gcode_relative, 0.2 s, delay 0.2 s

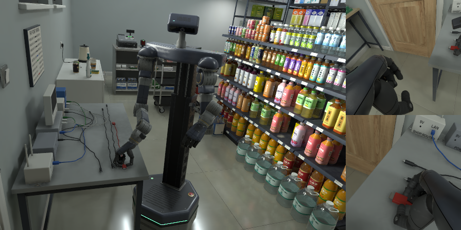R 579 6 -4, 26 26 -93, 71 -70 0, 8, tips 18 29 106, 18 61 108, 7 43 74, -10 40 66, -22 40 60. L 439 270 155, 0 -34 -94, -100 0 0, 14, tips 17 -27 107, 17 -68 108, 6 -44 74, -10 -40 66, -22 -39 59. Base. Camera 1469 668 752, -84 -39 -37, -46 88 10

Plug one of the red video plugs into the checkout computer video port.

T1 G91 G1 X-0.5 Y0.1 Z1.0 A0.0 B0.0 C0.0 S0.0
T1 M100 (thumb) 0.6 8.8 -4.9
T1 M100 (index) 1.2 -7.9 -4.9
T1 M100 (middle) 0.0 0.0 -1.5
T1 M100 (ring) 0.0 0.0 -1.0
T1 M100 (little) 0.0 0.0 -1.0
T2 G91 G1 X0.0 Y0.0 Z0.0 A0.0 B0.0 C0.0 S14.2
